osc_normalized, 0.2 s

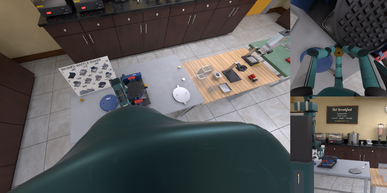R 550 48 132, 0 -13 -99, -95 -30 4, 21, tips 0 -19 152, 17 10 152, -16 9 151. Base. Camera 88 -19 905, 41 -13 -90, -30 -95 0

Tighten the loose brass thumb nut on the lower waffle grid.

[0.000, 0.000, 0.000, 0.000, 0.000, 0.000, 0.91, 0.000, -0.053, 0.025, 0.071, 0.040, 0.038, -0.069, 0.038, 0.037, 0.000, 0.000, 0.000]
